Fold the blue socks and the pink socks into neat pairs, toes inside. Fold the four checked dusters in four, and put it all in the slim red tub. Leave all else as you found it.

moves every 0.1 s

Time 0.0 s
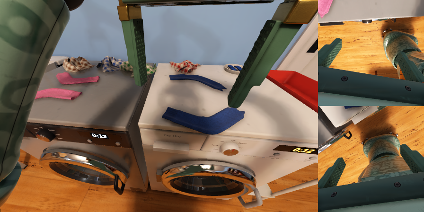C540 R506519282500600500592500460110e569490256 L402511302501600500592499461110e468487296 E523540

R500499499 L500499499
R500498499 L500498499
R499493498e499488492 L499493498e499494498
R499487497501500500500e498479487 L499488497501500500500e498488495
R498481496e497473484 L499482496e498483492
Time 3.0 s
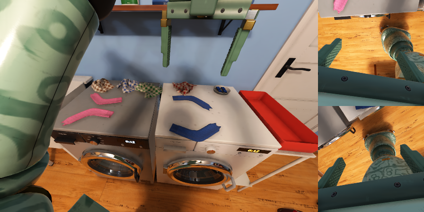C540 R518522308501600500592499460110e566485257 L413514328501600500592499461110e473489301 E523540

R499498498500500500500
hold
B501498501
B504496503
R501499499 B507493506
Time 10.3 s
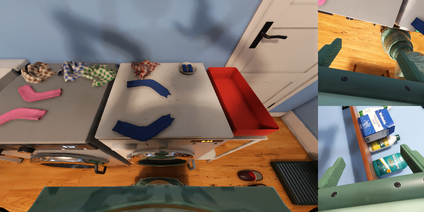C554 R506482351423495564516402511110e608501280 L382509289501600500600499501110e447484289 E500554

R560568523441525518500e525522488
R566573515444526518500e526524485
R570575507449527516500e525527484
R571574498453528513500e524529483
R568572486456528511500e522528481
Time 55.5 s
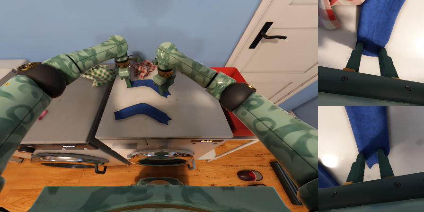C554 R505610352500600500569500572026e559562304 L454609370499600500517500401032e421548306 E500554

hold
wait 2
R500501500
R500503500
hold
L500502499
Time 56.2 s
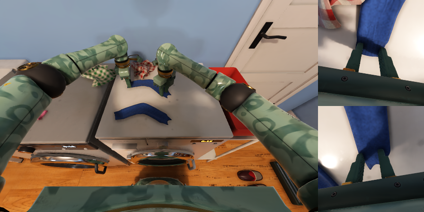C554 R506611352500600500569500572028e559563304 L454609370499600500517500401032e421548306 E500554

hold
hold
R500499500500500500491 L500502499500500499490
L500502499500500499490
hold
hold
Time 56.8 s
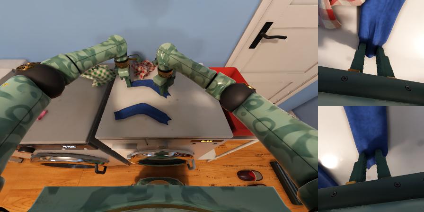C554 R506611352500600500569500572019e559563304 L454609370500600501517501401022e420548306 E500554

R500500500500500500494 L500502499499500500492
hold
hold
hold
R500499499500500500495 L500502499500499500494
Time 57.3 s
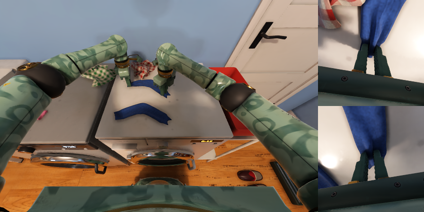C554 R506611352500600500569500572013e559563304 L454609370500600500517500401014e420548306 E500554

hold
hold
hold
R500500500500500500495 L500502500500500500495
hold
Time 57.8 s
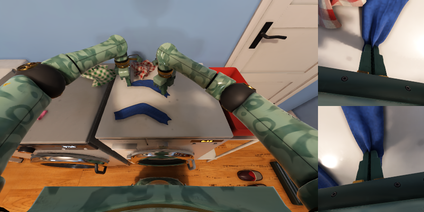C554 R506611351500600500569500572002e559563304 L454609370500600500517500402003e420548306 E500554

R500499500 L500502499
hold
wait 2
R500493497 L499495496
R500485494 L499487491
R499477490501499500500 L499477487
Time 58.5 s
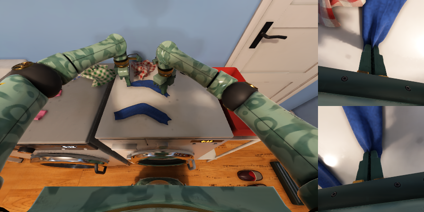C554 R506608350500600500569500572002e561561304 L454607368500600501517501402003e418546305 E500554

R499473486500498500500 L498473482499499500500
R499475483500497500500 L498475477499497500500
R499479481499495499500 L498478474499496500500
R499481480499494499500 L497480472499495500500
R499483480499494500500e508492502 L497481471499495500500
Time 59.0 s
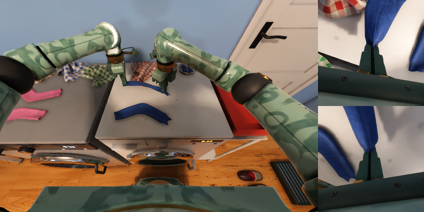C554 R505595342501600500564499577002e566555306 L453595357500600501523501403003e406539301 E500554

R499488479500494500500e508496500 L497486469499494500500e478485490
R499494478500494500500e507498500 L497493468499494500500
R499499478500495500500e507500499 L497499467499495500500
R499503477499495500500e507504498 L497503466499495500500
R499505476499495500500 L497505466499494500500
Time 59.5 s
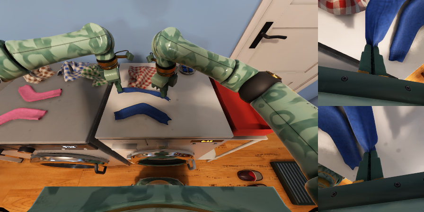C554 R504593331500600500556500583002e570554306 L451592340500600500532501405003e394535295 E500554

R499506476500495500500 L497506467499494500500
R499509476500496500500 L496508468499495500500
R499513477499497500500 L496512471499496500500
R499516480499498500500 L497516476
R499516484 L498516482
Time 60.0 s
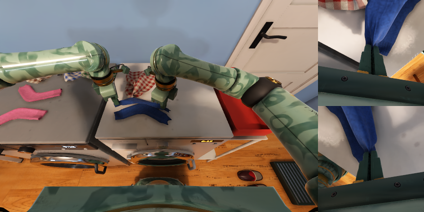C554 R504598319500600500551500586002e573558304 L449597324500600500539500408003e387537289 E500554

R500514488 L499513487
R500509492e500510497 L499509492
R500504495e499507498 L499505495
hold
hold
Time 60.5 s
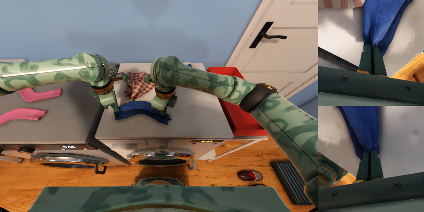C554 R503603315500600500551500586002e573562303 L449602320500600500539500408003e385539288 E500554

hold
R500504496 L500504497
R499508493 L500508493
R499510491 L499509490
R499509491 L499509491
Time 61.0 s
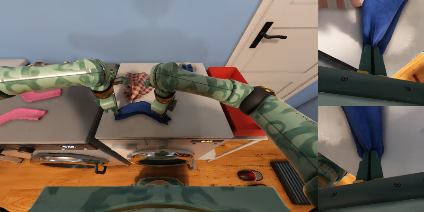C554 R503605313500600500550500586002e573564302 L449604318500600500539500408003e384540287 E500554

R500510494 L500510494
R501510498 L500509498
R501507500 L500506499
hold
hold
hold
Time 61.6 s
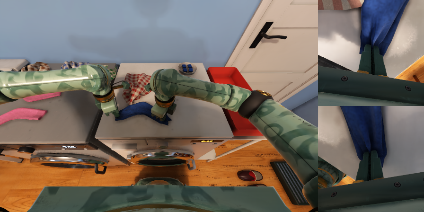C554 R503609311500600500550500586002e574567301 L448608317500600500539500408003e384542286 E500554

R500500499500500500510
R500500499500500500505
R500499500
R500499500
R500499500500500500508
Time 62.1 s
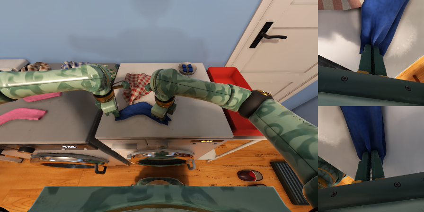C554 R503609311500600500550500586005e574567301 L448608317500600499539500408003e384542286 E500554

hold
hold
hold
R500500499500500500508
hold
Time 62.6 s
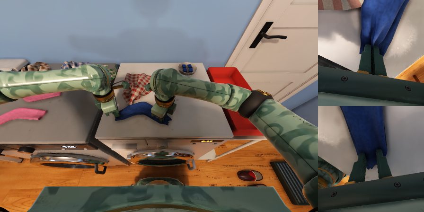C554 R503609311500600500550500586021e574567301 L448608317500600499539500408003e384542286 E500554

R500498499500500500506
R500494500
R499488502
R497479505501501500500e497485506
R495473509502503501500e495482507
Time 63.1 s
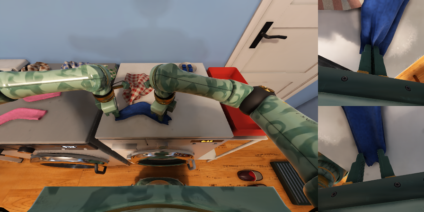C554 R503604312500600500551500586027e573563302 L448608317500600499539500408003e384542286 E500554

R490478517504508504500
R486486524505512506505
R484490528506514507500
R483490529507515507500
R483491528507515508500
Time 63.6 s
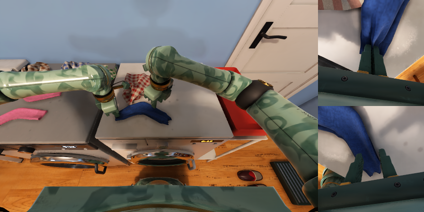C554 R495597325492599510568498573032e569560304 L448608317500600499539499408003e384542286 E500554

R483491527507514508504e487507499
R483492528507514507500
R482494528507513507500
R482501529505509505500
R482509530
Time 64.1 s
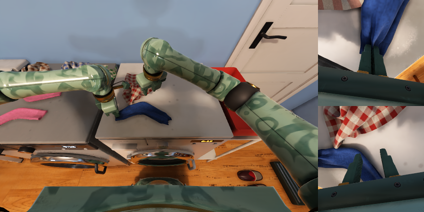C554 R486594340484596524583500556036e560562304 L448608317500600500539500408003e384543287 E500554

R481513530
R480514530
R482515528
R484515525
R490516515
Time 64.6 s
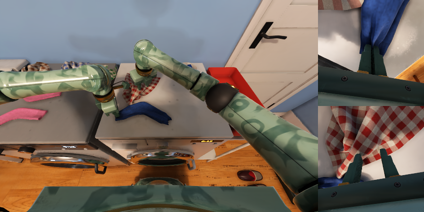C554 R477602355484596524583500556036e545562303 L448608317500600500539500408003e384543287 E500554

R496517506
R500516500
R501514499
R500510500
R500507500
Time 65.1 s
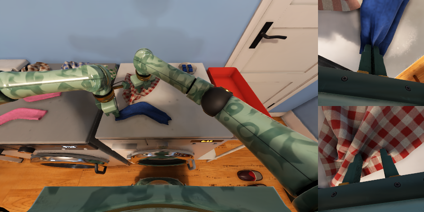C554 R476609357484596524583500556036e544565302 L448608317500600499539500408003e384543286 E500554

hold
hold
hold
hold
R500500500500500500490
hold
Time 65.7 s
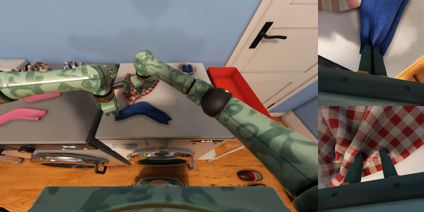C554 R476610357484596525583500556026e544565301 L448608317500600499539500408003e384543286 E500554

hold
hold
R500499499500500500490
R500499499500500500490
hold
hold
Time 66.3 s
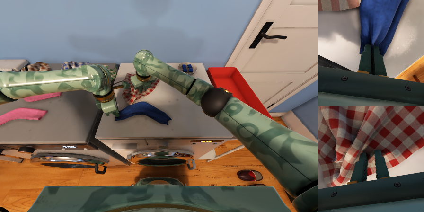C554 R476610356484596524583500556016e543565301 L448608317500600499539499408003e384543286 E500554

R500500500500500500493
hold
R500499499
hold
R501499500500500500492
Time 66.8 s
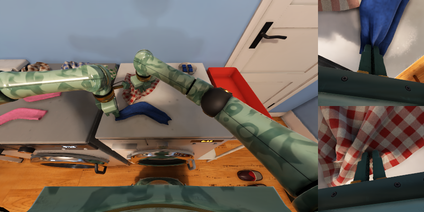C554 R476610356484596524583500556008e543565301 L448608317500600499539499408003e384543286 E500554

hold
hold
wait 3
R500497500
R501495502
R503492504
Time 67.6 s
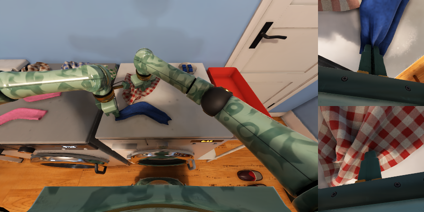C554 R476609357484596524583500556000e543564302 L448608317500600499539499408003e384543286 E500554

R504490505
R505489505
R506491506
R508495507
R509496507
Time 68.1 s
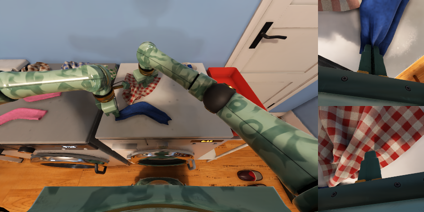C554 R480605361484596524583500556000e545562303 L448608317500600499539500408003e384543286 E500554

R509496507
R509496508
R509497508
R509497507
R509498506
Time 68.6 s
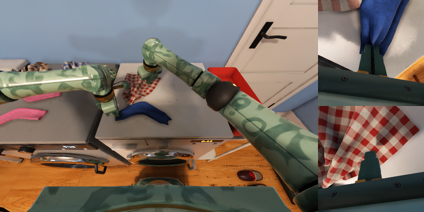C554 R484603365484596524583500556000e547561304 L448608317500600499539499408003e384543286 E500554

R507498505
R505498504
R503498503
hold
hold
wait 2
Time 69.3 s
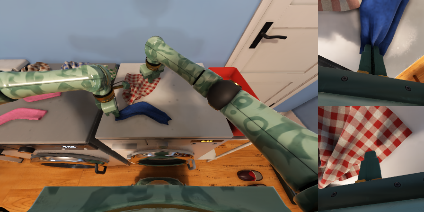C554 R486603367484596524583500556000e547560304 L448608317500600499539499408003e384543286 E500554

R496499496500500500510
R492499494500500500517
R488500491
R485500489500500500511
R483500488
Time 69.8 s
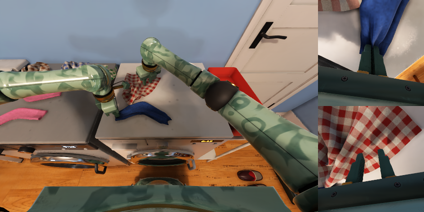C554 R482603363484596524583500556028e545560304 L448608317500600499539499408003e384543286 E500554

R483500488500500500508
R486501489
R489502491
R493506495
R497510498
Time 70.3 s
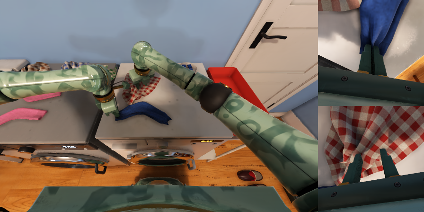C554 R475604359484596524583500556036e541561302 L448608317500600499539500408003e384543287 E500554

R500512499
R500512500
R501510500
R500508499
R500506500
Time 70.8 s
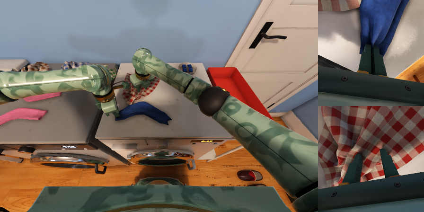C554 R475610358484596524583500556036e541564301 L448608317500600499539499408003e384543286 E500554

R500504500
hold
hold
R501503500500500500490
hold
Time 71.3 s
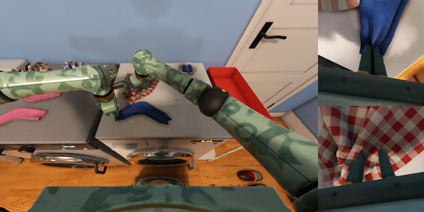C554 R475611359484596525583499556026e541564301 L448608317500600500539500408003e384543287 E500554

hold
hold
R500503499499500500490
R500502499499500500490
R500502500500500500492
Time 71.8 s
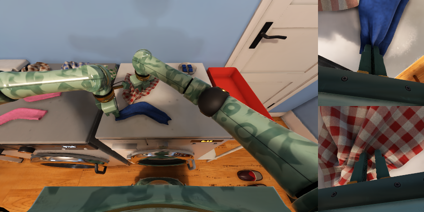C554 R474610359484596524583500556016e541564301 L448608317500600500539500408003e384543287 E500554

hold
hold
hold
R500502499499500500495
hold
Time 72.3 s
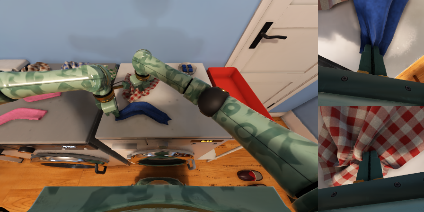C554 R474611358484596524583500556002e541564301 L448608317500600500539500408003e384543287 E500554

R501502500
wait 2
R502499501
R503496502
R504493503
R505490504
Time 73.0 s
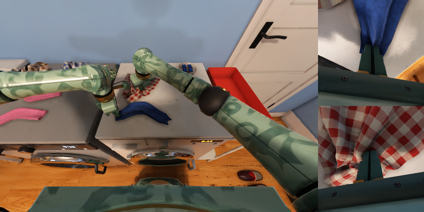C554 R475610359484596524583500556002e541563301 L449608317500600500539500408003e384543286 E500554

R506490505
R507492506
R508495508
R508496509
R509496509501500500500 L500500499
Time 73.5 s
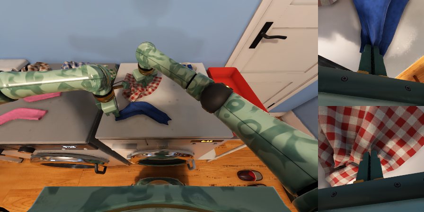C554 R478606362484596524583500556002e542561303 L449608317500600500539500408003e384543286 E500554

R509496508
R509496508
R508496507
R507497506
R506498505
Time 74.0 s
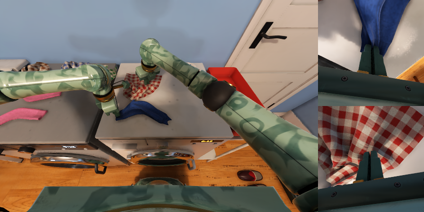C554 R481604365483596523583501556002e543560303 L449608317501600501539500408003e384543286 E500554

hold
L499501497499500501500
hold
hold
R505499505
R506499506
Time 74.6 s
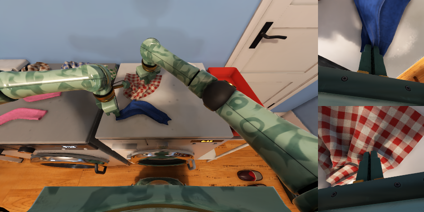C554 R482604366483596523583501556002e543560303 L449608318501600501539501408003e384543287 E500554

R506499507
R506498507
L498501496
hold
hold
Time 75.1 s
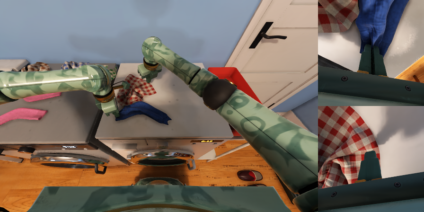C554 R484604368484596524583500556000e543559304 L448608317500600500539500408003e384542287 E500554

hold
hold
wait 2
R496492497500500500511
R491484493500500500531
R485476489
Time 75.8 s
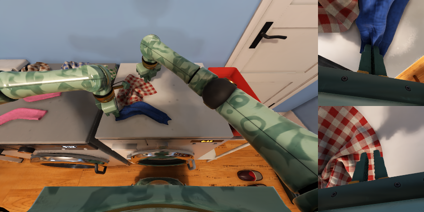C554 R482601367484596524583500556028e543557304 L448608317500600500539500408003e384542287 E500554

R482472487500499500514
R482476488500496500500
R484483489500491500504
R487492490500486500500
R489497491500483500504
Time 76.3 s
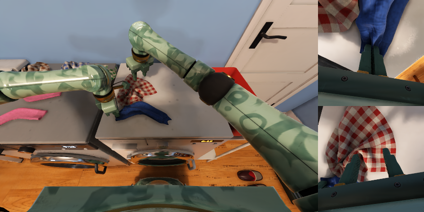C554 R473591361481596522576500566046e538553304 L449608317500600500539500408003e384543287 E500554

R490500492500482500500
R490500492500482499504
R490501492500482499500
R490500492500482500504
R490500492500482500500
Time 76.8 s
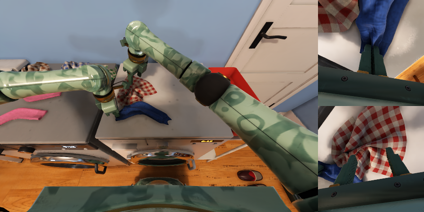C554 R468591357476596515550499587058e535553303 L449608317500600500539500408003e384542287 E500554

R490500492500482500504
R490501492500482500500
R490501491500482500503
R491504492500484500500
R492510494500486500500
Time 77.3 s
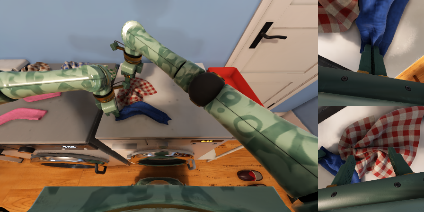C554 R463592353473596506522500598065e530551301 L449608317500600500539500408003e384542287 E500554

R496522497500492500500
R499532498
R501534500
R500529500
R499520499
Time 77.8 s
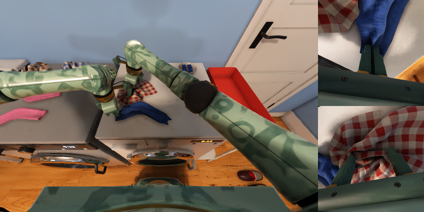C554 R461607352472596503512500599065e527557299 L448608317500600500539500408003e384542287 E500554

R500513500
R501507500
hold
hold
hold
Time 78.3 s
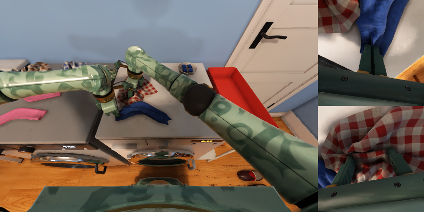C554 R461610352472596504512500599065e527558298 L449608317500600500539500408003e384543287 E500554

R500500499500500500490
R500501499500500500490
R500501500500500500494
hold
hold
